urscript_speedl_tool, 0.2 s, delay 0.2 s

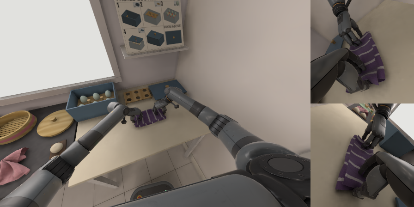R 29 659 498, -3 100 -1, -100 -3 -8, 39, tips 17 9 124, 25 64 124, 6 64 124, -13 40 66. L -133 659 438, 2 100 1, -82 2 -57, 28, tips 17 -20 124, 25 -64 124, 6 -64 124, -13 -40 66. Base. Camera 1456, 0 74 67, 100 0 0

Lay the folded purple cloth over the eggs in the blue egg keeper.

speedl(in_tool([0.001, 0.016, 0.001, 0.00, 0.00, 0.00]), a=5) # right
rq_move(173) # right
set_thumb([0.000, 0.000, 0.000]) # right
set_index([-0.001, -0.009, 0.004]) # right
set_middle([0.000, -0.012, 0.003]) # right
set_ring([0.000, 0.000, 0.000]) # right
speedl(in_tool([-0.001, -0.016, -0.001, 0.00, 0.00, 0.00]), a=5) # left
rq_move(220) # left
set_thumb([-0.002, -0.015, -0.001]) # left
set_index([-0.002, 0.022, -0.001]) # left
set_middle([0.000, 0.014, 0.000]) # left
set_ring([0.000, 0.000, 0.000]) # left
set_base([0.000, 0.000, 0.00])
